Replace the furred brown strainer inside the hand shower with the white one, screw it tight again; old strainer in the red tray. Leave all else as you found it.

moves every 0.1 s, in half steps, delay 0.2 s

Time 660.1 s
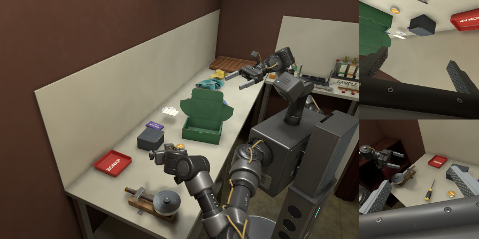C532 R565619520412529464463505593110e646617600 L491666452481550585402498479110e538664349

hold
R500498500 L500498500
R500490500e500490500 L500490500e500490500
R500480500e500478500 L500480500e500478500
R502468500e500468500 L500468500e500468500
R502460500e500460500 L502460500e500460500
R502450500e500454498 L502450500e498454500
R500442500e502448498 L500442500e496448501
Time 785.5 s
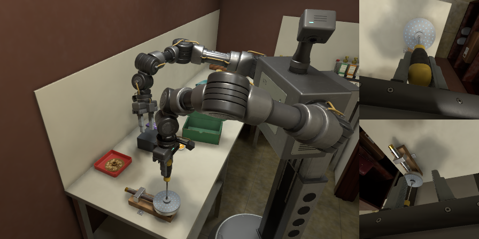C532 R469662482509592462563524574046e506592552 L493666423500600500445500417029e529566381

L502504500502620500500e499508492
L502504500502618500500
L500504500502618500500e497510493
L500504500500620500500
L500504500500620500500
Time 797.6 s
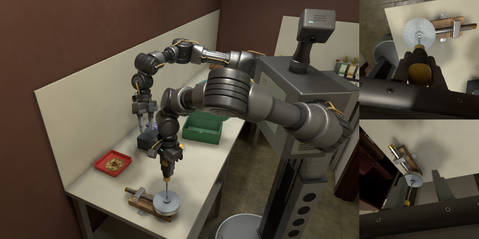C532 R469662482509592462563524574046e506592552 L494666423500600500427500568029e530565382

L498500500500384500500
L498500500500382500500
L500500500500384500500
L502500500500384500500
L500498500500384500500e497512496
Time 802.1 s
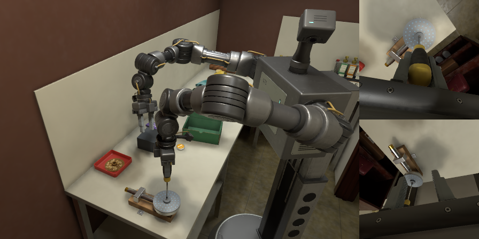C532 R469662482509592462563524574046e506592552 L493667423500600500510500401029e529567381

L500508500500540500500e497514493
L500508500500542500500
L500508500502542500500
L500508500502542500500
L500508500500542500500
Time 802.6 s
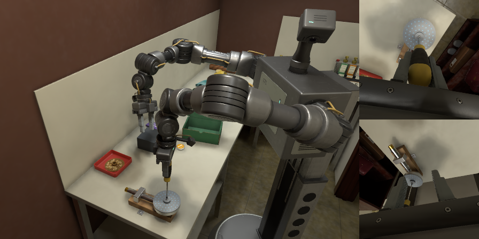C532 R469662482509592462563524574046e506592552 L493667423500600499477499403029e529567381

L500508500500542500500
L500508500500542500500e498506498
L500508500500540500500e497514493
L500508500502532500500
L500508500502524500500
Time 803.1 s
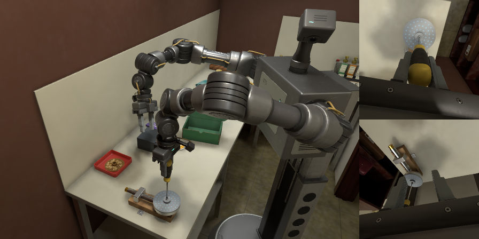C532 R469662482509592462563525574046e506592552 L493667423500600500446500416029e529566381

L500508500500518500500
L500508502500518500500
L500508500500518500500
L500508500502518500500
L500508500502516500500
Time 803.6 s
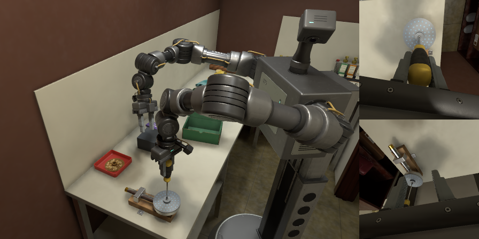C532 R469662482509592462563524574046e506592552 L493667423500600500431500427029e529567381

L500508500500516500500
L500508502500518500500
L500508500500518500500
L500508500500518500500
L498500500500500500500
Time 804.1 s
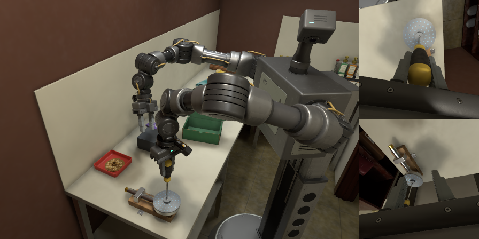C532 R469662482509592462563524574046e506592552 L493667423500600500424500435029e529567381

hold
hold
L500500500
hold
hold
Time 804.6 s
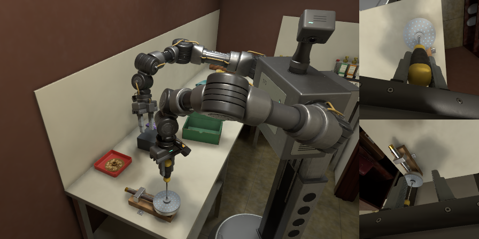C532 R469662482509592462563524574046e506593552 L493667423501600500422500437029e529567382

L498488502500488502500
L496474509503470506500
L487470531511448514500
L480482555519434523500
L473494572526424530500
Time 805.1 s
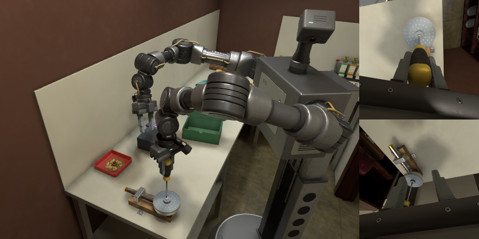C532 R469662482509592462563524574046e506592552 L493665423499600500428499431029e530566381

L470500579530424531500
L470504579536424528500e487528507
L470504579541426525500e484532513
L470504579547428524500e482540514
R502498500500500500504 L470504579551430523500e479548518
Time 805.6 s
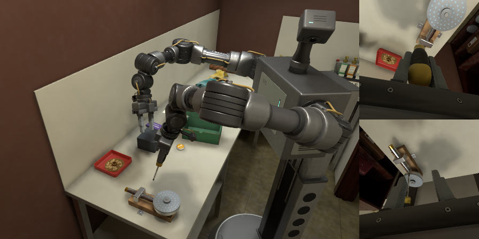C532 R469662482509592462563524574046e506593552 L486663440472595513480507402029e528571380

R502492487 L472504577557434520500e479554520
R503482471 L474504576558436516500
R505488452 L477502563555446510500
R510504443 L482502544546456506500
R512528447 L490500524531472502500
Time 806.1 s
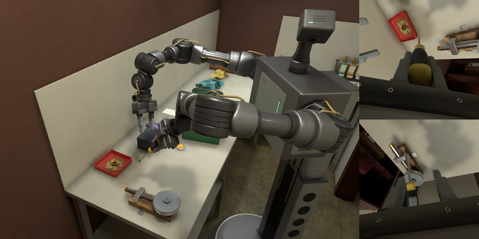C532 R469660479509592462563524574050e506592550 L479664459444579527531550419029e523582384

R509544460 L496500511
R505550475 L500500502502498502500
R505546483500500500460
R504528489500500500460 L502500500
R501512494500500500460
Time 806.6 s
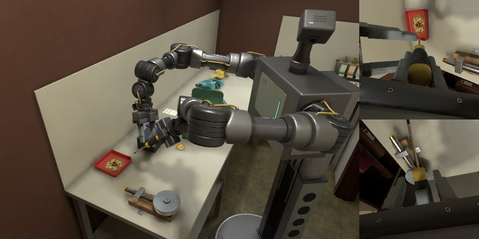C532 R471667468509592462563524574050e504596542 L476664465436570531545567440029e521589386

R502502498500500500461
hold
hold
hold
hold
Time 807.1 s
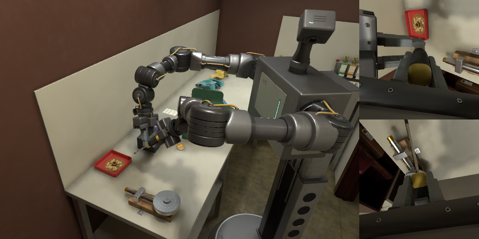C532 R472671467510592462563524574026e504599541 L476664465436570531544567440029e521589386

L500498500500500500521
hold
hold
hold
hold
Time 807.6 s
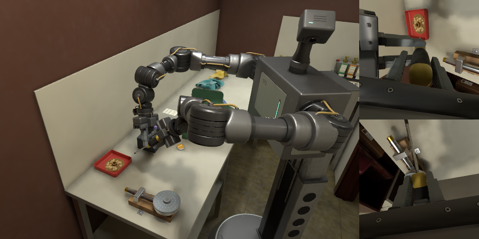C532 R472671467510592462563524574026e504599541 L476664465436570531544566440049e521589386

L511490496
L524476487
L543454478
L557436467e520436476
L561434448e529428458
L555444427e535442436
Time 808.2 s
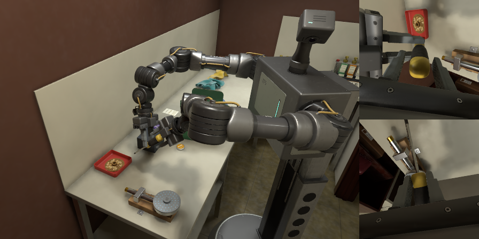C532 R472671467510592462563524574026e504599541 L480660463436570531544567440050e522585384

R507504505503498504500 L541466423e533466427
R514510512506494509500 L522484435e527486436
R529522523511488514500 L508496458
R539532535516484519500
R549540542521480525500
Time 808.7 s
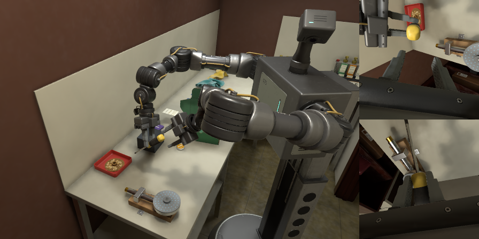C532 R473671468508593464561524575026e504599542 L492648448436570531544567440050e530573371

R551542545523480526500 L501500504
R553546543523478526500
R552548539523478524500
R552556541523478524500
R551558541523480526500e498516490
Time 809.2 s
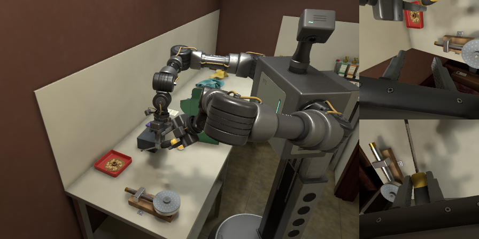C532 R484681478493598479544522587026e505600548 L492648446436570531544566440050e531573368

R551566541523480526500e494508469
R551570541523480526500e493508454
R550574537521480525500e495528450
R547576534521480523500
R538570529516484519500
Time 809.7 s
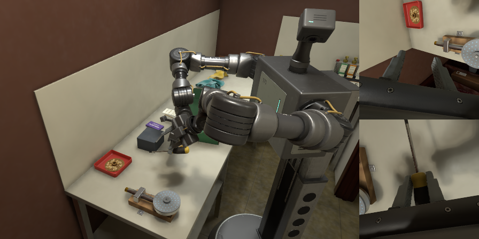C532 R497697488473596496523511597026e504603544 L492648446436570531544566440050e530573368

R529564523513488514500
R519554517508492509500
R512548510505496507500
R505540505503498504500
R502536500
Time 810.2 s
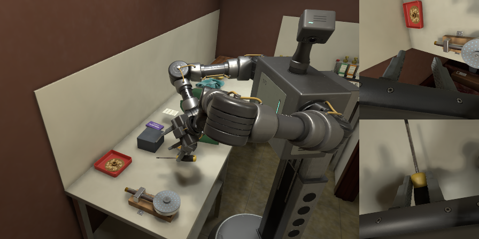C532 R505713494459591503510501600026e504616534 L492648446436570531544566440050e531574368

R500532500
R500530502
R500520502
R500508500
hold
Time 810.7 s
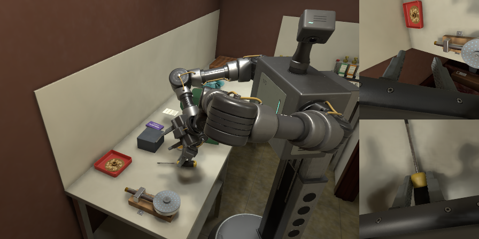C532 R506723495458591504509500600026e506624534 L492648446436570531544566440050e531574368

hold
hold
hold
R500500500500500500500
hold
hold
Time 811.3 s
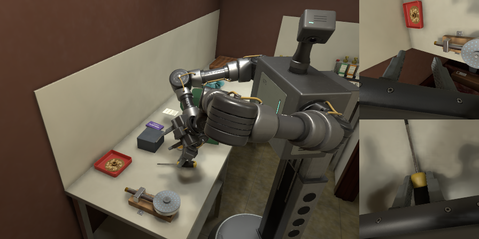C532 R506723495458590504509500600026e506625534 L492648446436570531544566440050e531574368

hold
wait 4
R500500500500500500526
hold
hold
hold
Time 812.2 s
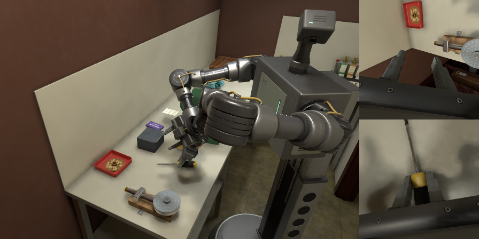C532 R506723495458590504509500600028e506625534 L492648446436570531544566440050e531574368

R500498500
R500488500
R500476498
R502456498e490460492
R502440498e488430478
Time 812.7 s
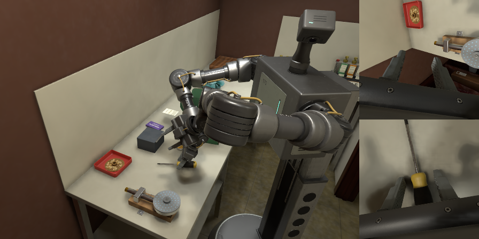C532 R506723495458590504509500600052e506625534 L492648446436570531544566440050e531574368

R500426500e489416476
R500424500e494412477
R502434502e498416476
R500450500e500432480
R500472500e500464490
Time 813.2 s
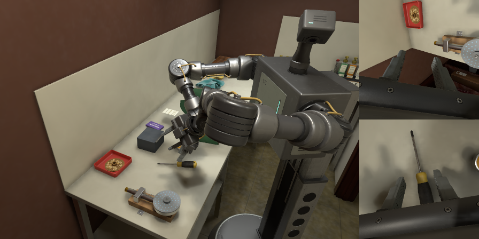C532 R506708495457590504509500600052e504609530 L492648446436570531544566440050e531574368

Re502484498
hold
hold
hold
hold
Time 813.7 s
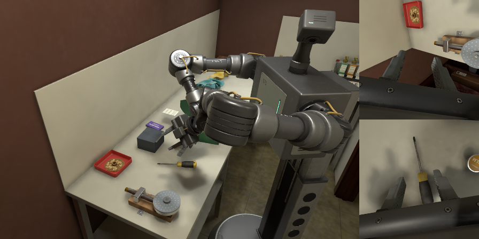C532 R506701495458591504509500600052e504600527 L492649446436571531544566440050e531574368

hold
hold
hold
hold
hold
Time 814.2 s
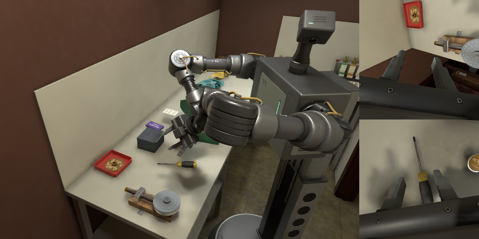C532 R506701495458591504509500600052e504599527 L492648446436570531544566440050e531574368

hold
hold
hold
hold
hold
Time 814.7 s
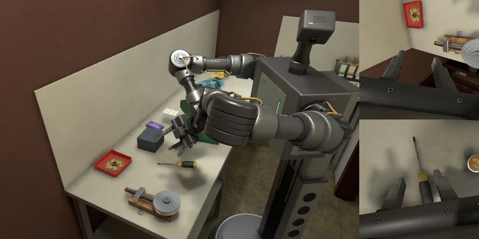C532 R506701495458591504509500600052e504599527 L492648446436570531544566440050e531574368

done
